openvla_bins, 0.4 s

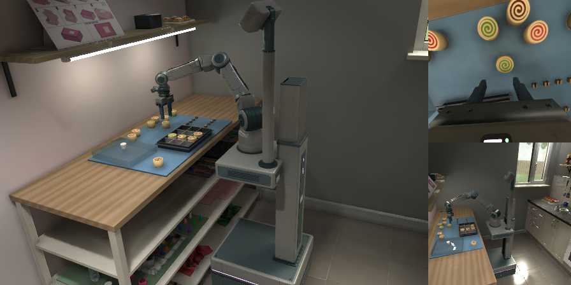R -283 -161 2091, 5 92 39, 53 -36 77, 59. Base. Camera 781, -6 -91 -40

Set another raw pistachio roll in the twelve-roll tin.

121 132 148 128 131 130 137 128 128 128
